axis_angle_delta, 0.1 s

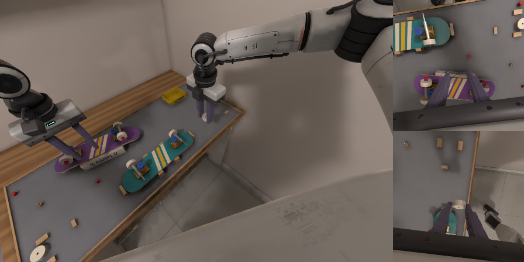R 513 -164 936, 4 -6 -100, -88 -48 0, 35. L 470 260 945, 0 0 -100, -50 86 0, 44. Base. Camera 142 -21 1348, 59 -17 -79, -28 -96 0

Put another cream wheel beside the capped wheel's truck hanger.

right position: -1.5 1.4 0.0; rotation: -0.27 -0.18 0.95 15.4; gripper: 2.5
left position: 0.0 0.0 0.0
base: 0.0 0.0 0.0
